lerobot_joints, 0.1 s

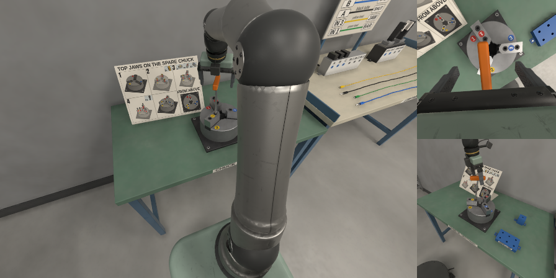R joints 13 16 2 91 -6 61 22, 570 -129 1099, 20 -13 -97, -51 -86 1, 110. Torso joints 480. Camera 4 123 1486, 60 -23 -77, -36 -93 0
{"j1.pos": 13.0, "j2.pos": 16.0, "j3.pos": 1.5, "j4.pos": 90.9, "j5.pos": -6.0, "j6.pos": 60.6, "j7.pos": 21.6, "grip.pos": 100, "t1.pos": 479.6}

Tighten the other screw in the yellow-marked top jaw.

{"j1.pos": 15.5, "j2.pos": 15.8, "j3.pos": 0.7, "j4.pos": 91.2, "j5.pos": -5.2, "j6.pos": 58.9, "j7.pos": 18.3, "grip.pos": 100, "t1.pos": 479.6}
